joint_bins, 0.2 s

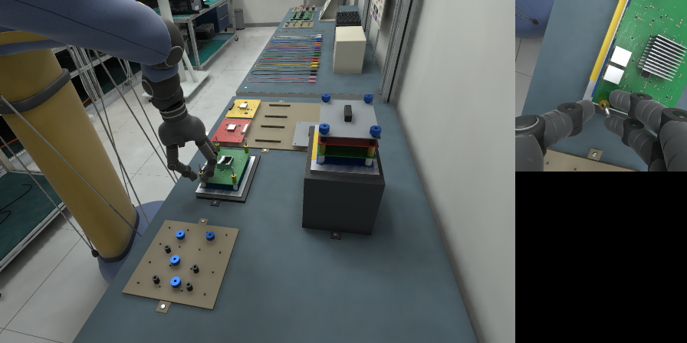R joints 72 75 -114 129 -52 -31 133, 436 -416 68, 10 3 -99, 99 1 10, 12, tips 0 -19 177, 15 18 178, -15 14 177. Torso joints 903. Base. Camera 570 -1029 538, 3 78 -62, 99 -10 -7

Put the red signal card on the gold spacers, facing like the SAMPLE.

128 128 128 128 128 128 128 22 128 128 128 128 128 128 128 129 128 128 128 128 128
